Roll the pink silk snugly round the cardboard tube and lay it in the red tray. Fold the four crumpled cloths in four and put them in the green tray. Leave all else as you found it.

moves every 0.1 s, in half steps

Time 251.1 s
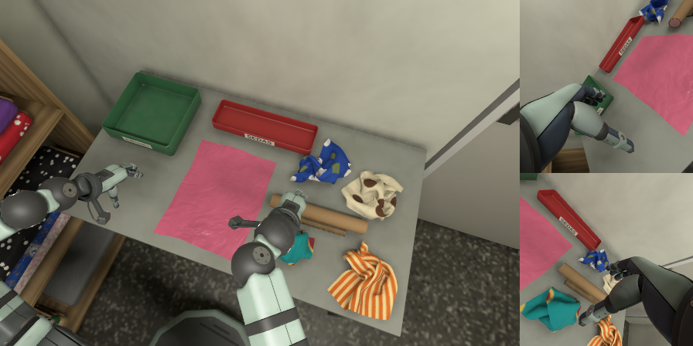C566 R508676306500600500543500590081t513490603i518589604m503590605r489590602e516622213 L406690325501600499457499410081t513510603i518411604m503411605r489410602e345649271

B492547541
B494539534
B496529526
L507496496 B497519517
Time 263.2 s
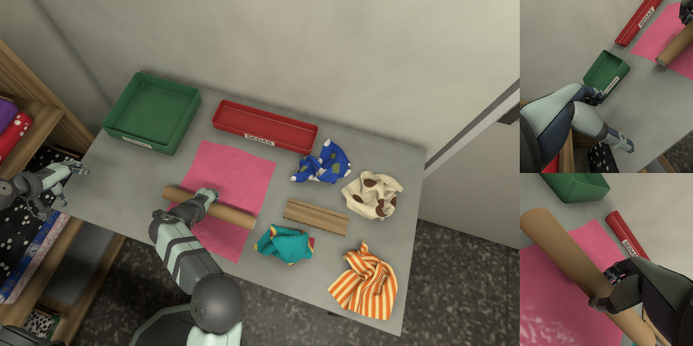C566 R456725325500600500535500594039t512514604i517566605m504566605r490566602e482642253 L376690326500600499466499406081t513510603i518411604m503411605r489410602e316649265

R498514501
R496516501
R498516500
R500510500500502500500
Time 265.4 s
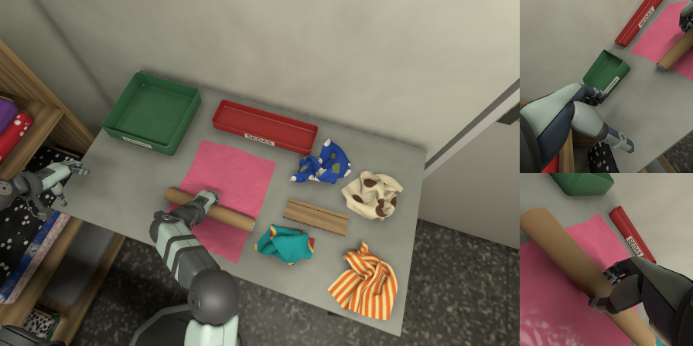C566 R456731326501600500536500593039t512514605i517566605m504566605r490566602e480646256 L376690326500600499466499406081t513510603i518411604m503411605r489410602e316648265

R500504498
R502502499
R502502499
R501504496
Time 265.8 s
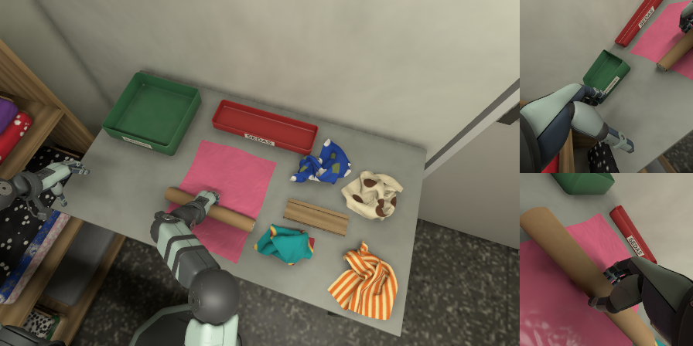C566 R456732326501600500536500593039t513514605i517566605m503566606r490566602e480647256 L376690326500600499466499406081t513510603i518411604m503411605r489410602e316648265

R500498498
hold
hold
R501498496
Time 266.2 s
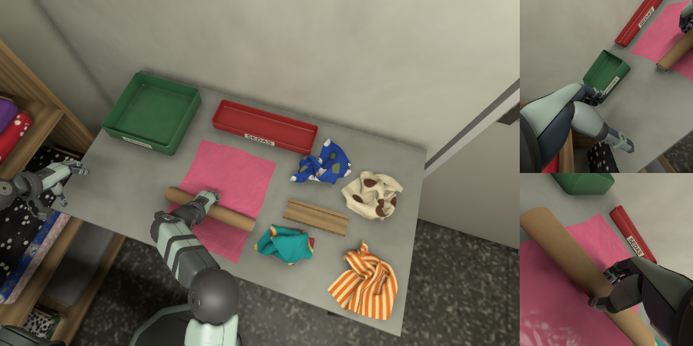C566 R456732326501600500536500593039t513514605i517566605m503566606r490566602e480647256 L376690326500600499466499406081t513510603i518411604m503411605r489410602e316649265

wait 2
Rt500513498i500493499m500497499r501498500
Rt500505500i500497500m500499500r500499500
Rt500499500i500501500m500501500r500501500
hold
Ri500501500m500501500r500501500
Rt500499500i500501500m500501500r500501500
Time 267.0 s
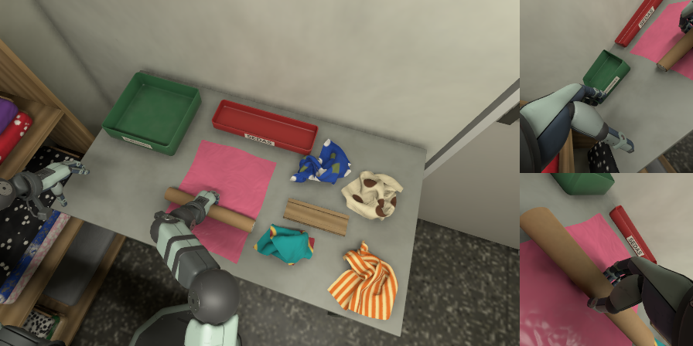C566 R456732326501600500536500593043t513512605i517567605m503568606r490567602e480647256 L376690326500600499466499406081t513510603i518411604m503411605r489410602e316648265

Ri500502500m500502500r500502500
Rt500494500i500505500m500505500r500505500
Rt500495500m500504500
Ri500502500m500502500
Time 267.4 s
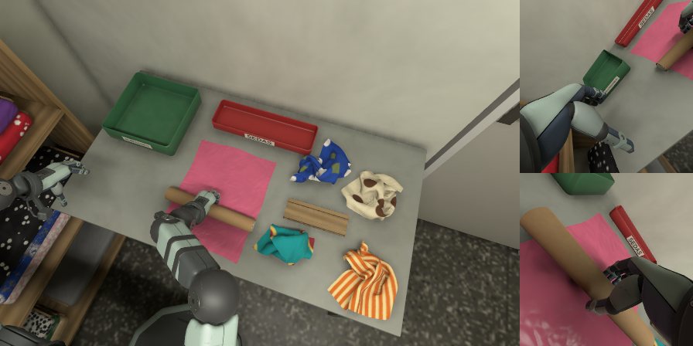C566 R456732326501600500536500593052t513507605i517572606m503572606r490571602e480647256 L376690326500600499466499406081t513510603i518411604m503411605r489410602e316648265

Rt500498500i500501500m500501500r500502500
Rt500497500i500503500m500503500r500504500
Rr500503500
hold
hold
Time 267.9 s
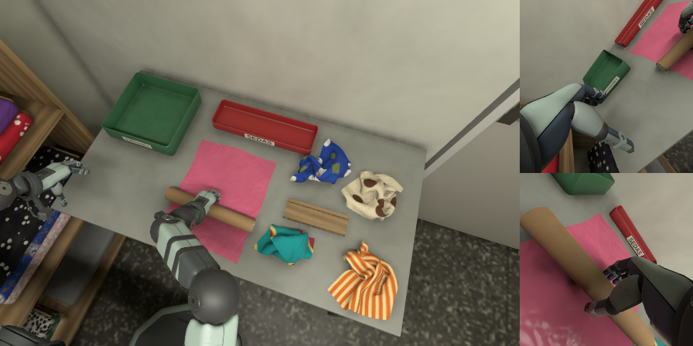C566 R456732326501600500536500593057t513505605i517575606m503574606r490575602e480647256 L376690326500600499466499406081t513510603i518411604m503411605r489410602e316648265

hold
R500482498 L510504494t500499500i500501500r500501500
R501464496 L521510491t500493502i500504501m500502500r500504500
R504452491 L535516486t500499500i500501500m500501500r500501500
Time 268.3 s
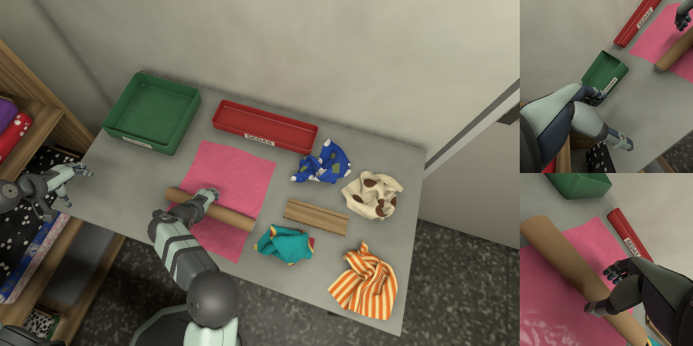C566 R456728326501600500536500593058t513504605i517575606m503575606r490575602e480644255 L378691325500600499466499406081t513508604i518413605m503411605r489412602e317648266

R510448486t500499500i500499500m500499500r500499500 L546524483t500498501i500503501m500504500r500503500
R517456475500498500500i500501500 L555532479502500499500t500497500i500504500m500505500r500505500
R521472466t500504500i500498500m500498499r500498500 L559536478t500494500i500506500m500505500
R525484459502498500500t500499500i500499500r500499500 L561538479502500499500i500505500m500505500r500505500
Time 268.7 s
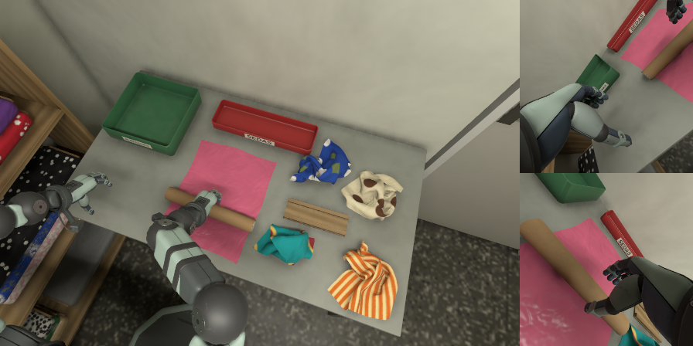C566 R459719320502600500535499594055t513505605i517574606m503573605r490573602e484638250 L391699321501600500466500406072t513502604i518419605m503417605r490417602e322644270

R528488456504498501500t500502500i500496500m500497500r500497500 L564538477504500499500t500495500i500505500m500505500r500505500
R528490454t500502499 L564540477t500495500i500505500m500505500r500505500
R526492453502498499500t500502499i500496500m500497500r500497500 L564540477502500499500t500494500i500505500m500505500r500505500
R526500453t500503500 L561542479502500499500t500494500i500505500m500505500r500505500
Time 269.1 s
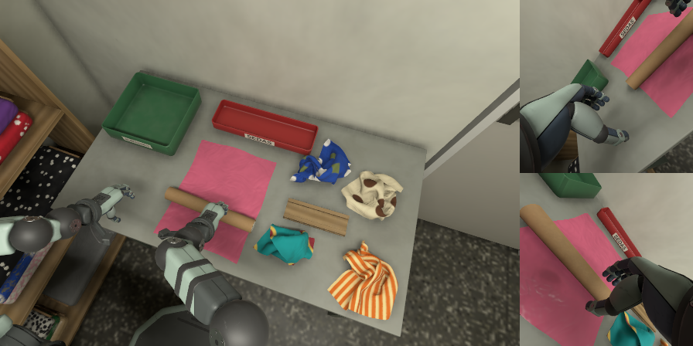C566 R465717311502600503534497594051t513507604i517571606m503570605r490571602e492633243 L403708317501600502467502406062t513497604i518424605m503422605r490423602e334639276

R529510452t500503500r500497500 L559546480502500499500t500495500i500505500m500505500r500505500e569494538
R530522448t500508500i500496500m500497500 L556552481t500495500i500505500m500505500r500505500e570502541
R530530446t500502500i500498500r500498500 L552554484t500495500i500505500m500505500r500505500
R528532447t500501500m500499500r500498500 L547550485t500495500i500504500m500505500r500505500
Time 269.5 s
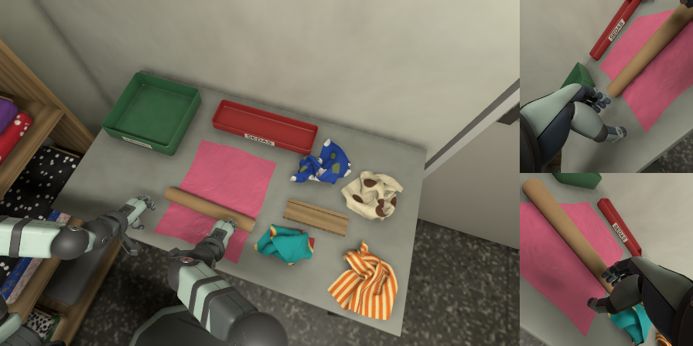C566 R472723299502600503533497594042t513512605i517567606m503567605r490568602e499632239 L417720313501600503467503406048t513490604i517431605m504429605r490430602e350638284

R525530453t500505500i500496500m500498500r500498500e535514492 L542544488t500496500i500504500m500505500r500505500
R518524463t500501500i500499500m500499500e528514497 L532534490t500498500i500501500m500501500
R510516478t500505500i500497500m500498500e515508500 L520522493t500490499i500506500m500503500
R505508489500500500500t500499500i500501500m500499500e508504500 L507510496t500501500i500501500m500501500
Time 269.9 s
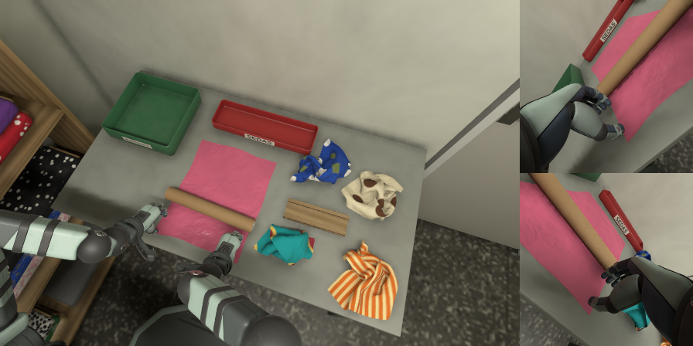C566 R476727293502600503533497594037t513515605i517565606m503566605r490566602e504635237 L423727312501600503467503406037t513484604i517436605m504433605r490434602e361640288

L500502498t500494500i500504500m500503500
R499498498 Lt500503500i500498500m500501500
hold
Rt500499500
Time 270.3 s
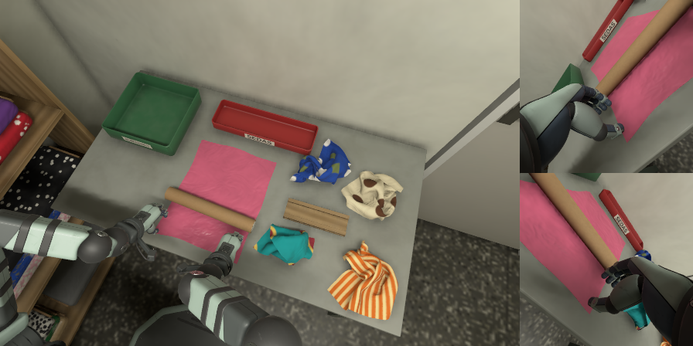C566 R476727293502600503533497594039t513514605i517566606m503565605r490566602e505635237 L423727312501600503467503406038t513485604i517435605m504434605r490434602e362640288

hold
L499498498
R498500500 L499496498
hold
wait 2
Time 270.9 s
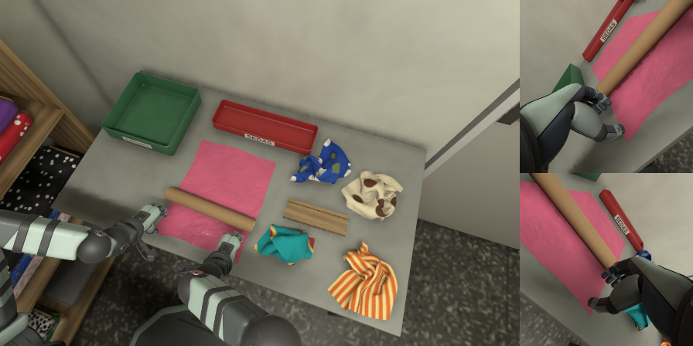C566 R476728293502600503533497594040t513513605i517566606m503565605r490566602e504635237 L423727312501600503467503406040t513487604i517435605m504434605r490434602e362640288

R500502498 L500504498
R500508498 L500508498
R500514498500500502500 L502514500
R500518500 L504520501498502501500
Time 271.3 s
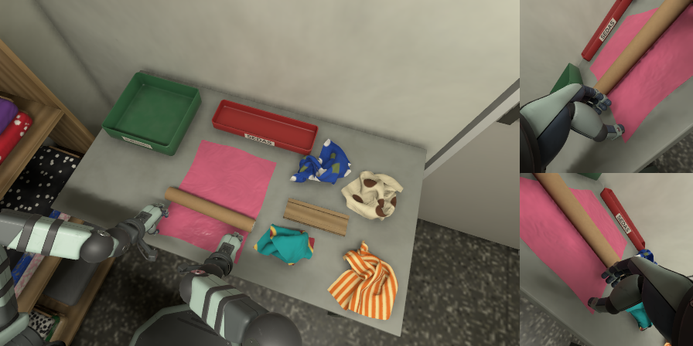C566 R475730293501600502533497594040t513513605i517566606m503565605r490566602e505636238 L423729312501600503467503406040t513487604i517435605m504434605r490434602e363641289

R500518500500500502500 L504522501
R499518498498500501500 L502520500498500500500
R500512498 L502514500498500500500
R500506498 L500508498
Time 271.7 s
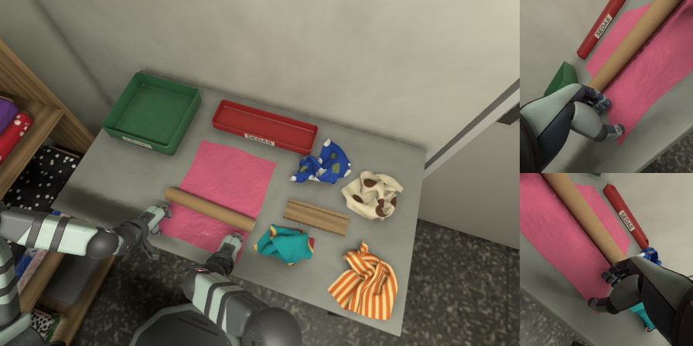C566 R476734293500600501533499594040t513513605i517566606m503565605r490566602e505638240 L424734313501600501466501406040t513487604i517435605m504434605r490434602e364644291

hold
R499500498 L500500498
R499500498
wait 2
R500500498 L500500498
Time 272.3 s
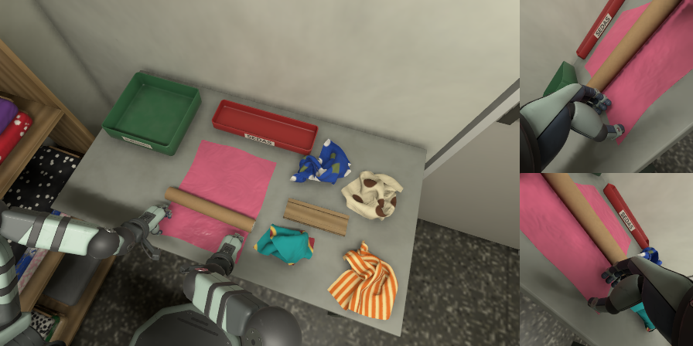C566 R476734293500600501533499594040t513513605i517566606m503565605r490566602e505638241 L424734313501600501466501406040t513487604i517435605m504434605r490434602e364644291

R500502498 L500502498
R500504498 L499504498
R499506498 L499504498
R499504498 L500504498
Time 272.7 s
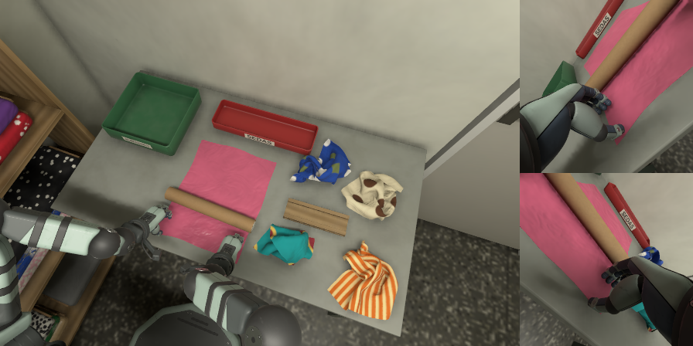C566 R476735293500600501533499594040t513513605i517566606m503565605r490566602e505639241 L424735313501600501466501406040t513487604i517435605m504434605r490434602e364645291

R500502498 L500504498
R500504498 L499504498
R500504500 L499504498
hold
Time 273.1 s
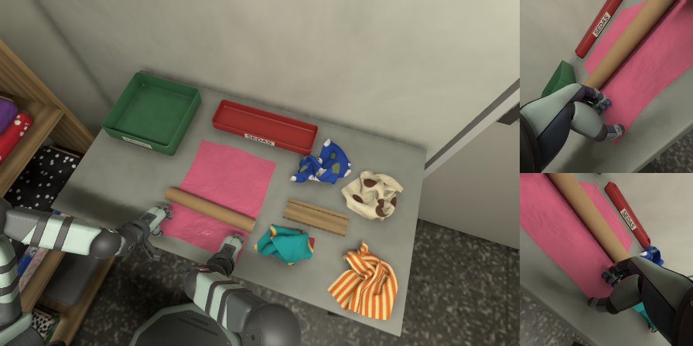C566 R476736293500600501533499594040t513513605i517566606m503565605r490566602e505640242 L424736313501600501466501406040t513487604i517435605m504434605r490434602e365645292

R499500498 L500500498
hold
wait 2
R500500498 L499502498
R500502498 L499504498
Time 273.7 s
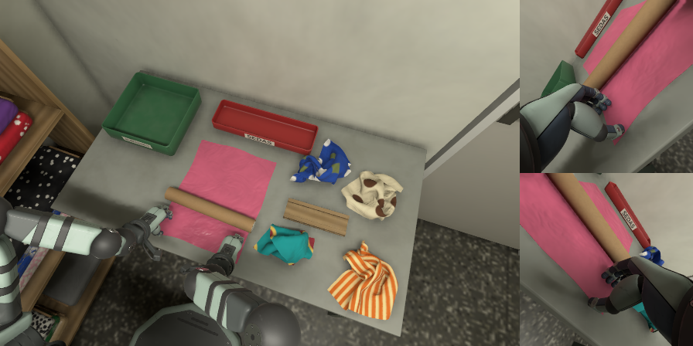C566 R476736293500600501533499594040t513513605i517566606m503565605r490566602e505640242 L424737313501600501466501406040t513487604i517435605m504434605r490434602e365645292

R500504498 L500504498
R499504498 L500504498
R499506498 L500504498
L500504500
